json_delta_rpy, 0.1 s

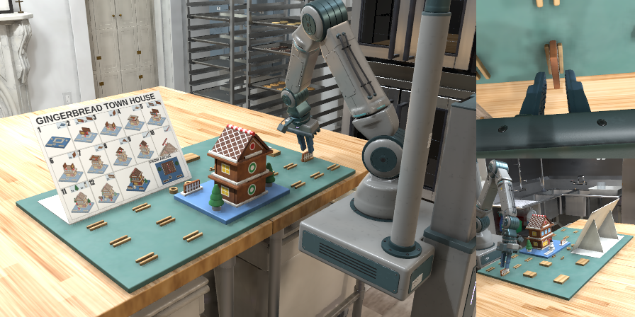R 454 -186 962, 0 -38 -93, 100 1 0, 22. Base. Camera -483 1089 1547, 66 -66 -37, -71 -71 0

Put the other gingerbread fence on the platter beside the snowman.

{"arm": {"position": {"x": 0.0, "y": -0.1, "z": -5.3}}}
